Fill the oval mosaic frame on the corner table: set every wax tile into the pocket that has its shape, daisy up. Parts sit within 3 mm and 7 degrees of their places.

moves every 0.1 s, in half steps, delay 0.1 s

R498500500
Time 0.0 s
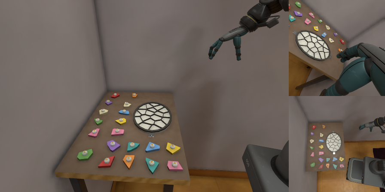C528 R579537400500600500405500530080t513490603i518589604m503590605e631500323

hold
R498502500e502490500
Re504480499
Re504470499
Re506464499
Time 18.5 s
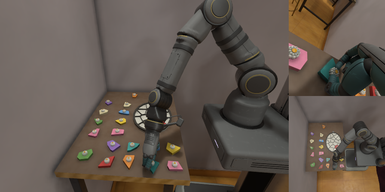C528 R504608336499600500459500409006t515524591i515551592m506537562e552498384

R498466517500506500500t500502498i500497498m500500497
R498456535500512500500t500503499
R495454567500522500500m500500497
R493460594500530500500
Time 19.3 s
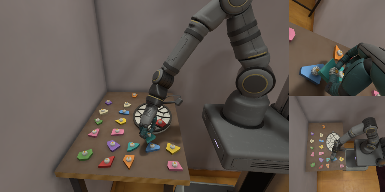C528 R502598361500600500434500425006t515525590i515551592m506537558e565491385

R490500650500550500500
R490500650500550500500
R490500650500550500500
R490500650502550500500
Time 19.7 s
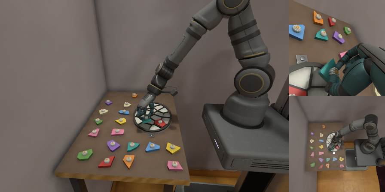C528 R499598388500600499414499449006t515525590i515551592m506537558e568491391

R489500646502548500500
R491502638502546500500
R492506615500540500500
R494512590500532500500
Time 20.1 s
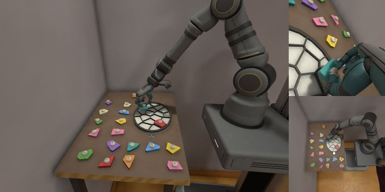C528 R497599416500600500402500479006t515525590i515550592m506537558e567494398

R495522559500520500500
R496528536502512501500
R498522517
hold
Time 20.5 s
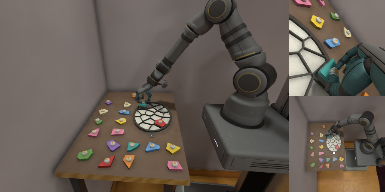C528 R497603425499600500401499489006t515525590i515550592m506537558e566497403

hold
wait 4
R500500498
hold
hold
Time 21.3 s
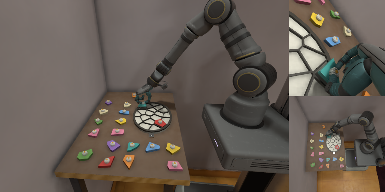C528 R497603425499600500401499489006t515525590i515550592m506537558e566497403

hold
R500502500500498498500
R498506499500496498500
R498510499
R498512500
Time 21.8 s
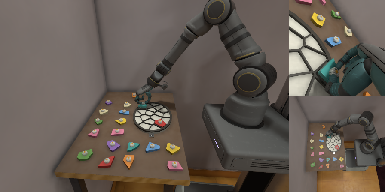C528 R497604424500600500401500488006t515525590i515550592m506537558e565498403

R500512502
R500512502
R500508500
hold
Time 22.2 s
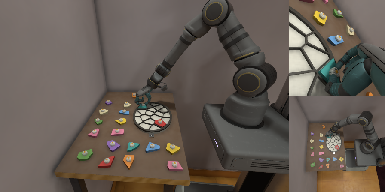C528 R497606425500600500401500487006t515525590i515550591m506537558e565499405

hold
hold
R498502500t500501500i500499500
Rt500500499i500499500
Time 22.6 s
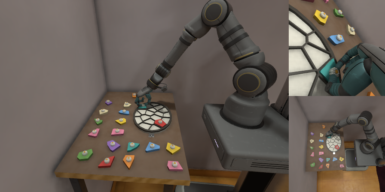C528 R497606424500600500401500487006t515525590i515551592m506537558e565499405

Rt500499500i500501500
R500498500t500498500i500502500
R500492500t500497500i500503499
R498482500t500496501i500503500
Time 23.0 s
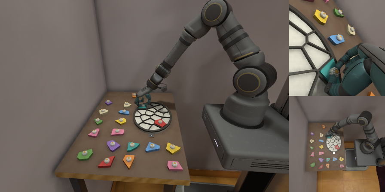C528 R497607424500600500401500487008t515523590i515552592m506537558e565499405

R487466499500504500500t499495500i499507500m500500502
R470454497500508500500t499497500m500500503
R445458494500514500500m500500504
R422474489500518500500
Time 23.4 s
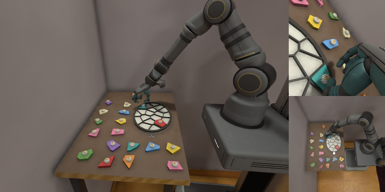C528 R492600424500600500400500491016t514519590i514559592m506537560e564497400

R398488485500524500500
R383496482500528500500
R375500482500532500500
R375500482500532500500
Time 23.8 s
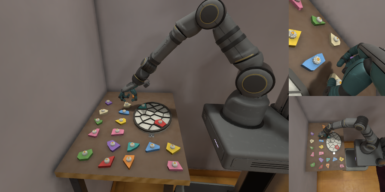C528 R475598421501600500400501505016t514519590i514559592m506537562e556500396

R377502481500530502500
R384506480502528501500
R401514482502524501500m500500501
R423522485502520501500
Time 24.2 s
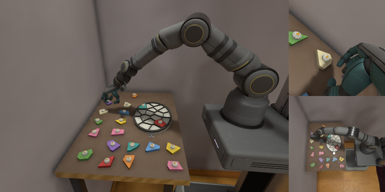C528 R454599418501600499403501523016t514519590i514560592m506537562e541510384

R449530493500514502500
R470532497
R487524499
hold
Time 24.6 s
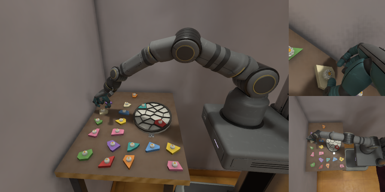C528 R445605416500600500405500531016t514519590i514560592m506537563e533523379

hold
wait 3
R500498502
R501498504
hold
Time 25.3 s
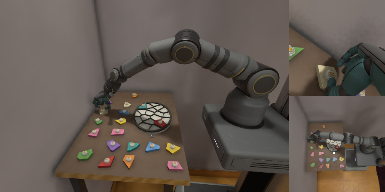C528 R445605416500600500405500531016t514519590i514560592m506537563e533523379

hold
hold
R501514498t500503500i500497500
R501526498500502500500t501505500i501495500
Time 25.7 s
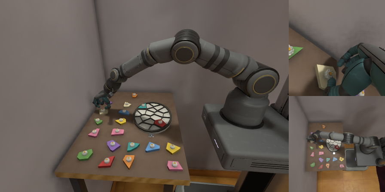C528 R445605416500600500405500531016t514519590i514559592m506537563e533523379

R501526498i501495500
Ri501495500
Rt500502500i500495500
Rt500502500i500495500
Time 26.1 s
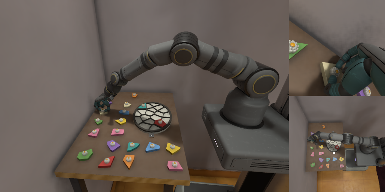C528 R445609416500600500405500532008t514524591i515553592m506537563e532525379

Rt500502500i500495500
Rt500499499i500499499
R500490500t500501499i500499499m500500498
R502480500m500500497
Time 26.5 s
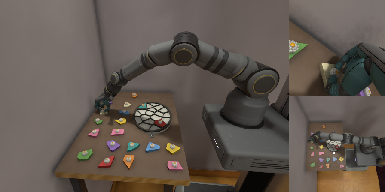C528 R445609416500600500405500532007t514523590i515551592m506537563e532524379

R514464497t501503499i501497499
R531454493m500500497e523450482
R558454485
R583460479500498500500i500497499m500500498
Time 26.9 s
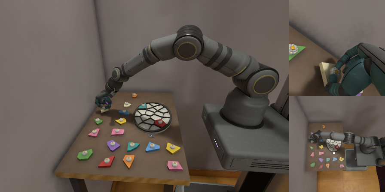C528 R450601415500600500405500532006t515525590i516550592m506537559e536516377

R606474471t500501500
R621488466
R631498463
R633502463
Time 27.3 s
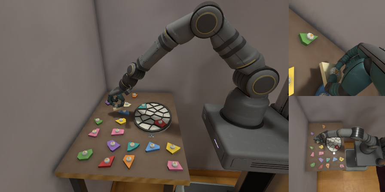C528 R470598409499600500405499531006t515525591i515550592m506537558e550500380

R630502466500498498500
R622502468
R602506472
R581512477500498498500
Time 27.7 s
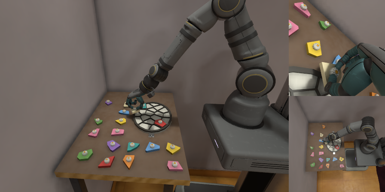C528 R490598404499600501405499530006t515525591i515550592m506537558e563492388

R552522486
R531528491
R514522497
hold
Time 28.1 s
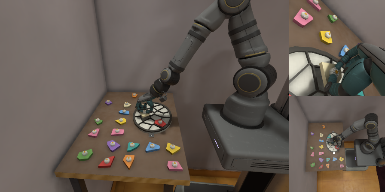C528 R499602401500600501404500530006t515525591i515550592m506537558e570491393

hold
hold
R499504502500500498500
R499506502
R499510502500500498500
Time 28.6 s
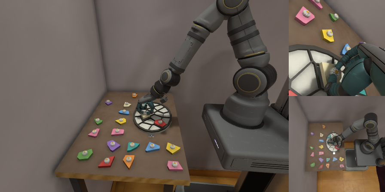C528 R499603401501600500404501530006t515525591i515550592m506537558e569492394

R498512500
R498514500
R500514500e494510518
Re497506515
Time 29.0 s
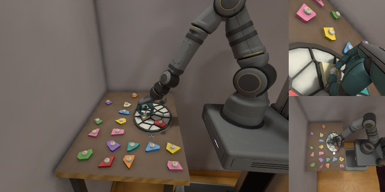C528 R499606401501600500404501530006t515525591i515550592m506537558e567493396

hold
hold
hold
R498500500t499501499i500498499
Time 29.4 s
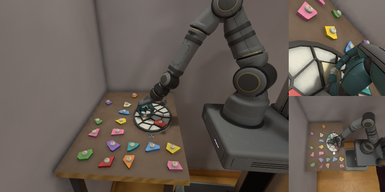C528 R499606401501600500404501530006t515525591i515550592m506537558e567493397

R498502500i500499500
Rt500499500i500501500
R500498500t500498500i500501500
R500492500t500497500i500502499
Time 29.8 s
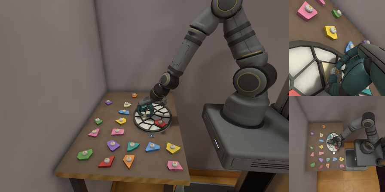C528 R499607401501600500404501530007t515524591i515551592m506537558e567494398

R498482500t500497500i500503500
R490466492500502500500t500495500i499507500m500500501
R477454479500504500500i499507500m500500503
R453460457500510500500t499498500
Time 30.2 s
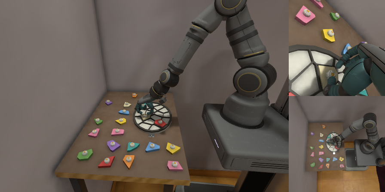C528 R498602400501600500405501531015t515519591i514557592m506537559e568491391

R432472436500514500500m500500503
R411486416500516502500e446516445
R399494402500518502500m500500502e437530465
R396500395500520500500
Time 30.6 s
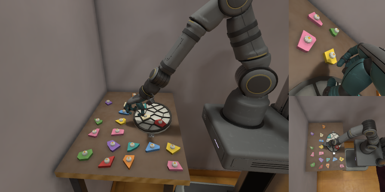C528 R483598386500600500408500539017t514519591i514560592m506537562e560492381

R393500391500522500500
R393500391500522500500
R393500393498522500500
R396504399499520502500
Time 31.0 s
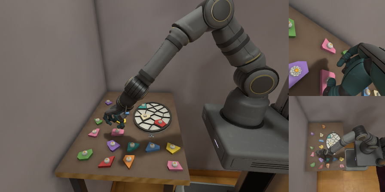C528 R466598369501600501413501550017t514519591i514560592m506537562e550500378

R402506406499520502500
R418514420500516502500
R436522437500512502500
R458530460501508504500
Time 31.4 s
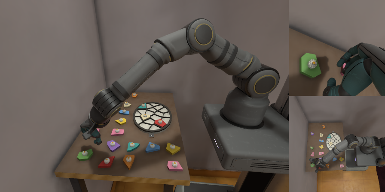C528 R450600352501600500420501559017t514519591i514560592m506537562e537515370

R474530477
R488520493
R496510499
hold
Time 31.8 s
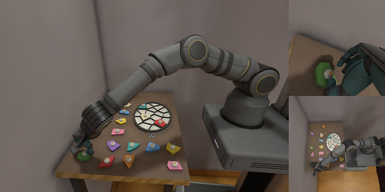C528 R446605348500600501421500562017t514519591i514560592m506537562e532525365

hold
hold
R500512500498502500500t500503500i500497500
R500524498t501505500i501495500
R500524498
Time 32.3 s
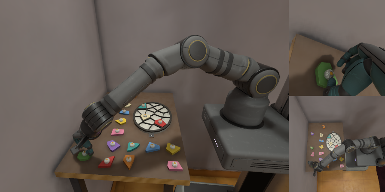C528 R445606348500600500421500562016t514519591i514559592m506537562e532525365

Ri501495500
Rt500502500i500495500
Rt500502500i500495500
Rt500502500i500495500
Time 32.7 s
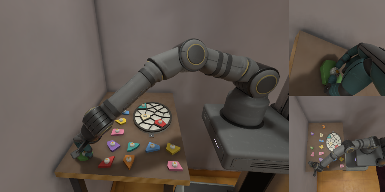C528 R445609347500600500422500562008t515524591i515552592m506537562e531527364

R500498502t500499499i500499499
R500490502t500500499i500499499m500500498
R503480503t500501499m500500497
R513464511500504500500t500503499i500497499
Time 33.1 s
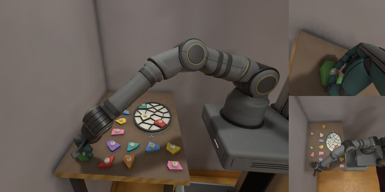C528 R445608347500600500422500562008t514523590i515551592m506537561e532526364

R528454522500510500500m500500497
R550452540500520498500
R570458556500530498500
R592474571500538498500
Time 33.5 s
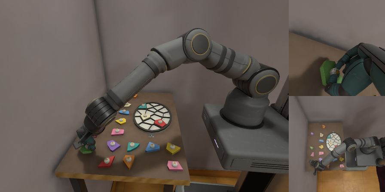C528 R451600352500600500427500568006t514525590i515551592m506537558e536516368

R606488584500542500500
R615496590500546500500
R618498592500548498500
R618500592501548498500
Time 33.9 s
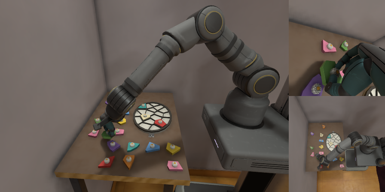C528 R467598364499600499443500582006t514525590i515551592m506537558e543506371

R615500590501548498500
R615500588500546498500
R615500590500548498500
R613502587500546498500
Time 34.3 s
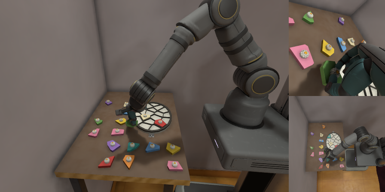C528 R488598380499600500470500595006t514525590i515551592m506537558e553497375

R605502582501544498500
R590508568500536498500
R570512554500528498500
R545522537500520498500
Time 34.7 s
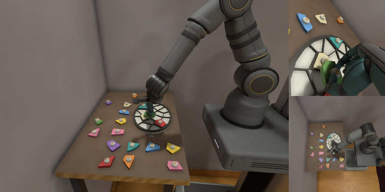C528 R507599395499600499496500600006t514525590i515551592m506537558e561492377

R526528523
R512522509500506500500
hold
R500502502
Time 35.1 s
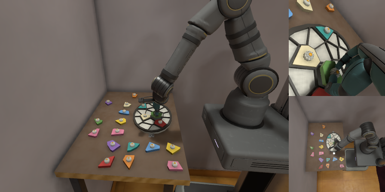C528 R513603400500600499505501600006t514525590i515551592m506537558e560492379

hold
hold
hold
R498502500501502498500
R496506501
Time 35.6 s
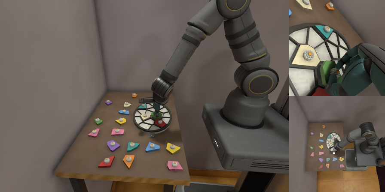C528 R513603400500600499505501600006t514525590i515551592m506537558e560492379

R496510501e486508493
R499514502
R500514500
R500512500
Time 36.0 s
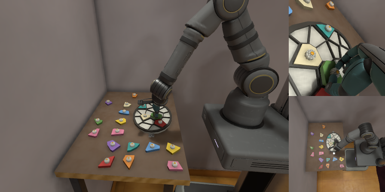C528 R513605400501600500506500600006t514525590i515551592m506537558e558493378

R500508500
hold
hold
hold
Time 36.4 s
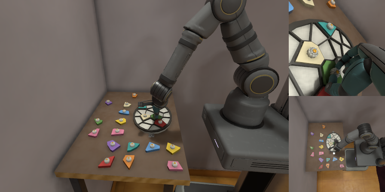C528 R513607400501600500506500600006t514525590i515551592m506537558e557494378

R499500502t500501500i500498499
R499502502t499500500i500499500
Rt500499500i500501500
R500498500t500498500i500502500
R500492500t500497500i500503500
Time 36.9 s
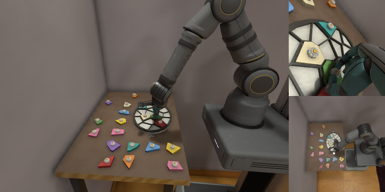C528 R513607400501600500506500600007t514524590i515551592m506537558e556494378

R498482500t500496501i500503500
R487466497500498500500t500495500i499507500m500500502
R472454492500492500500t500497500m500500503
R443458483500486500500m500500503
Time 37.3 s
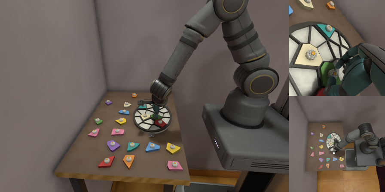C528 R512604400501600500506500600013t514520591i515555592m506537558e558493378

R418474472500480500500m500500502
R393488463500474500500m500500502
R377496457500472500500
R370498454500470500500
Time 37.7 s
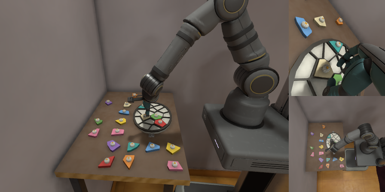C528 R496598394501600500492500600017t514519591i514560592m506537562e553496377

R366500453500468502500
R366500453499468502500
R366502453499468502500
R370504454499470502500
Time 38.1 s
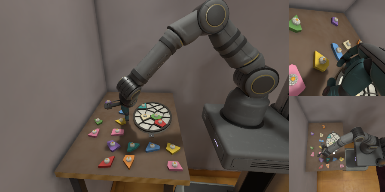C528 R472598386501600500474500596017t514519591i514560592m506537562e542507376

R379508458500470502500
R397514464500474502500
R420522473500480502500
R446530482499488502500
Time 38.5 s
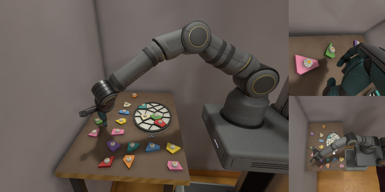C528 R454599379501600500459500591017t514519591i514560592m506537562e535518374

R467532491499492502500
R485524495
R494512499500498502500
R500502500
